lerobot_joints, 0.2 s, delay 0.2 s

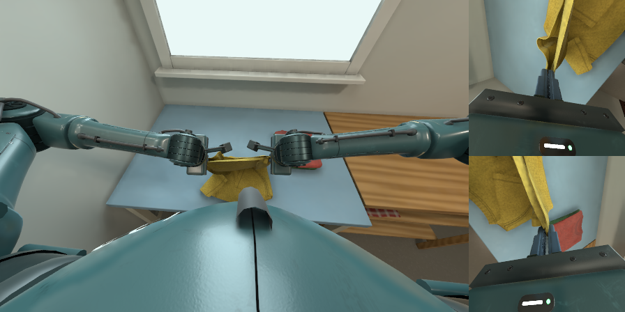R joints 85 36 -107 123 42 -76 6, 441 -96 188, 54 4 -84, 84 4 54, 7. L joints 79 42 -103 129 38 -83 7, 421 137 186, 54 3 -84, -84 -4 -54, 2. Torso joints 496. Base. Head 5 52. Camera 104 7 616, 61 5 -79, 9 -100 0
{"right_j1.pos": 84.7, "right_j2.pos": 35.5, "right_j3.pos": -106.7, "right_j4.pos": 123.4, "right_j5.pos": 41.6, "right_j6.pos": -76.4, "right_j7.pos": 5.7, "right_grip.pos": 6, "left_j1.pos": 79.3, "left_j2.pos": 42.5, "left_j3.pos": -102.8, "left_j4.pos": 129.1, "left_j5.pos": 38.3, "left_j6.pos": -82.8, "left_j7.pos": 6.9, "left_grip.pos": 2, "t1.pos": 495.6, "forward.pos": 0.0, "left.pos": 0.0, "turn_left.pos": 0.0, "pan.pos": 5.1, "tilt.pos": 51.9}

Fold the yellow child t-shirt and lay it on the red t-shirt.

{"right_j1.pos": 89.3, "right_j2.pos": 33.6, "right_j3.pos": -102.2, "right_j4.pos": 111.7, "right_j5.pos": 57.0, "right_j6.pos": -72.1, "right_j7.pos": -8.1, "right_grip.pos": 7, "left_j1.pos": 84.2, "left_j2.pos": 43.0, "left_j3.pos": -97.4, "left_j4.pos": 119.0, "left_j5.pos": 53.1, "left_j6.pos": -79.0, "left_j7.pos": -4.7, "left_grip.pos": 0, "t1.pos": 495.5, "forward.pos": -0.1, "left.pos": 0.0, "turn_left.pos": 0.0, "pan.pos": 5.1, "tilt.pos": 51.9}
